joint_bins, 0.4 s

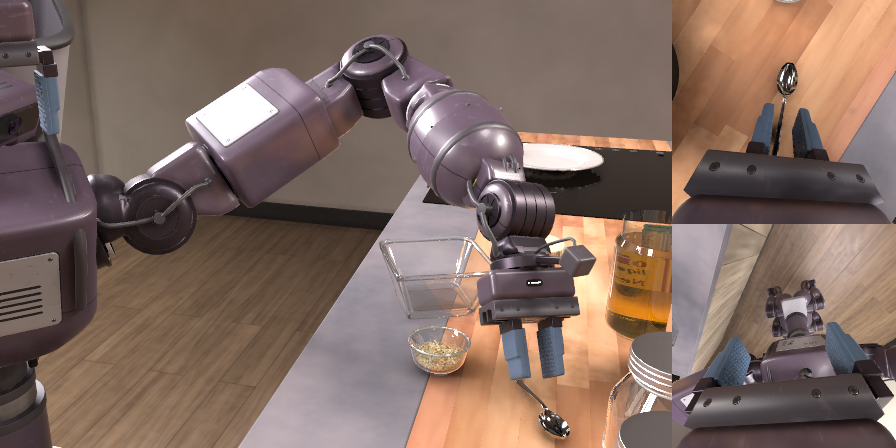R joints 155 50 -74 100 -44 101 -89, 459 25 325, 0 0 -100, 0 -100 0, 94. L joints 37 120 -29 103 -51 36 -20, 644 514 44, 54 -22 -82, -35 -94 2, 26. Torso joints 142. Camera 1178 -25 469, -82 45 -34, 48 88 0

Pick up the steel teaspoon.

128 128 128 128 128 128 128 255 122 121 128 128 119 121 131 71 128
